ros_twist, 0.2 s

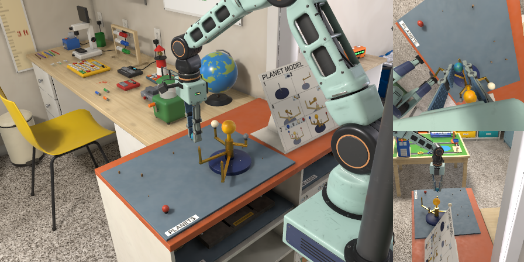R 539 74 175, -1 0 -100, 98 -19 -1, 25. Camera -286 645 747, 71 -50 -49, -60 -79 -7

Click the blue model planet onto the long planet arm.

twist: {linear: {x: 0.007, y: 0.017, z: -0.057}, angular: {x: -0.01, y: 0.00, z: 0.10}}
gripper: {position: 0.015}
